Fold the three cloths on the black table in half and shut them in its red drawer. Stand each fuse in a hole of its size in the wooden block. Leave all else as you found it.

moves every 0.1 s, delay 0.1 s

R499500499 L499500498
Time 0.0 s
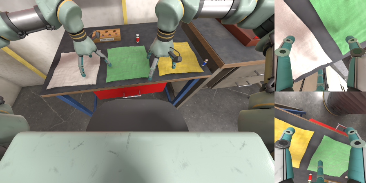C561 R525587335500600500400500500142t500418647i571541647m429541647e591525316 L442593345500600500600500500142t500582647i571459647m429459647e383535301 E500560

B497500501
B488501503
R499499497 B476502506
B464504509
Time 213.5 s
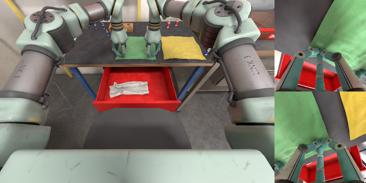C556 R519593383500600500550500413003t500495647i510506647m490506647e555529321 L474593383500600500550500587000t500505648i510494646m494495648e433534322 E500555

Rt500511494i487492493m513492493 Lt500488493i489507494m514510491
Rt500515490i481488488m520488488 L498502497t500482490i482511489m520514485
Ri482489488m518489488 Lt500481489i482511488m522515483
Lt500482489
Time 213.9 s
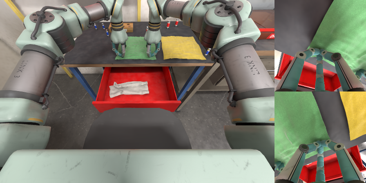C556 R519593383500600500550500413000t500497647i507505645m493505645e555529321 L474593383500600500550500587000t500504648i507495645m495494648e433534322 E500555

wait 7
R499497497 L498498497
R499494497 L498494497
R499490497 L498491496
R499488496 L499489496
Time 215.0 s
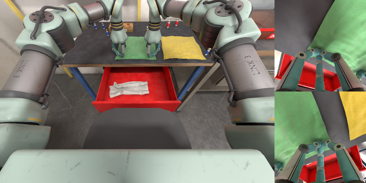C556 R519593383500600500550500413000t500497646i506505645m494505645e555528321 L473592383500600500550500587000t500503647i507495645m496494648e433534322 E500555

L499492495
L499495496
Rt500512493i487491491m513491491 Lt500490494i490507494m514512490
Rt500505497i495496497m505496497 Lt500497497i496503498m507507495
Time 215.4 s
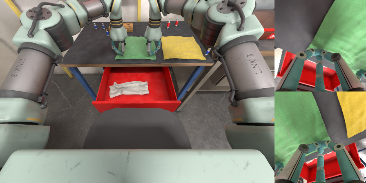C556 R519590383500600500550500413000t500497646i506505645m494505645e555527320 L473589383500600500550500587000t500503647i507495645m496494648e433532321 E500555

Rt500502498i499499499m501499499 Lt500499498i499501500m504505497
Rt500502498 Lt500498497i498501499m505504496
R499499497t500499498i501500499m499500499 L499501497t500499498i500499499m503502497
R498499499t500488501i509505501m491505501 L499501499t500511499i508494500m492496499
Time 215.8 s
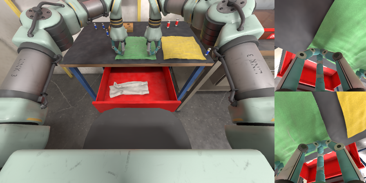C556 R519590383500600500550500413000t500495647i508505646m492505646e555527320 L473589383500600500550500587000t500506647i508496646m495495648e433532321 E500555

R497500500t500478500i518510501m483510501 L498502501t500518499i517489501m481490500
R496500500t500475500i519511501m481511501 L498502502t500525500i519489501m478488500
R497501499t500482500 L498502501
R498500498
